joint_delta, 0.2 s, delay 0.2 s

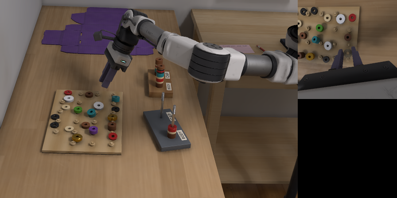R joints -42 104 94 99 102 81 -84, 837 -32 63, 38 18 -91, 42 -91 0, 25. Torso joints 580. Base. Camera 570 1344 866, 7 -85 -52, -99 -12 6

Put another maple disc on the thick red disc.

R378543430603447521519494 B500500500
